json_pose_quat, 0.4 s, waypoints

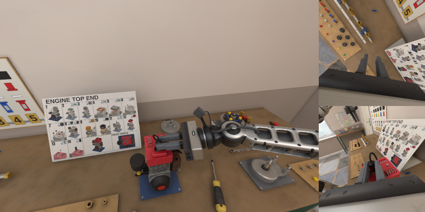R 381 -58 229, 22 94 -28, 97 -23 1, 18. L 415 513 316, 23 18 -96, 70 -72 3, 24. Base. Camera 127 -14 543, 82 -13 -55, -16 -99 0
{"right": {"position": [0.381, -0.058, 0.229], "rotation": [0.370, -0.623, -0.500, -0.474], "gripper": 0.018}, "left": {"position": [0.415, 0.513, 0.316], "rotation": [0.042, -0.915, -0.374, -0.142], "gripper": 0.024}, "base": [0.000, 0.000, 0.000]}

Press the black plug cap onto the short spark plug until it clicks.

{"right": {"position": [0.381, -0.058, 0.221], "rotation": [0.369, -0.626, -0.500, -0.471], "gripper": 0.009}}
